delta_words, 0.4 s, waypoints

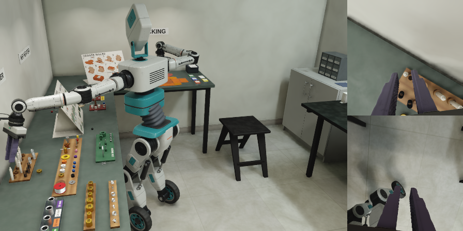R -99 717 2504, 2 100 -8, 97 0 23, 19. L -772 772 1267, -21 94 -27, -78 0 62, 26. Base. Camera 899, 0 39 92, 100 -1 0

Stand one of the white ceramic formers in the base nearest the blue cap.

R right 0 L right 1 down 64 away 1 tipaway 0 B500500500
